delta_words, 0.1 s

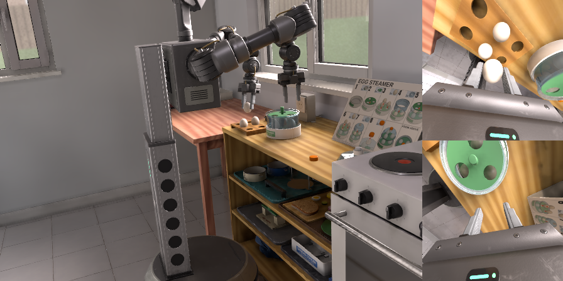R 334 359 1832, 3 100 5, 99 -3 15, 46. L 149 428 2084, -17 97 -18, 74 0 -67, 42. Base. Camera 557, -3 27 96, 100 9 0

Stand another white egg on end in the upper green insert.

R right 18 down 8 near 52 tipaway 1 cw 4 L right 29 up 14 near 43 cw 6 close 2
